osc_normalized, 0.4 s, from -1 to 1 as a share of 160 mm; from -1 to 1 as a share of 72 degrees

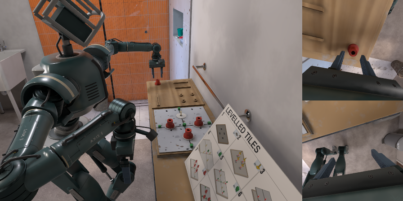R 319 -286 128, -1 0 -100, 16 -99 0, 110. L 295 660 74, 1 1 -100, -98 -20 -1, 48. Base. Camera 494 -786 635, -16 87 -46, 99 15 -5

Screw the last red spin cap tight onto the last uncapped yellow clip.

[0.000, 0.000, 0.000, 0.000, 0.000, 0.000, -1.00, -0.004, -0.013, -0.138, 0.000, 0.000, 0.000, 0.12, 0.000, 0.000, 0.000]
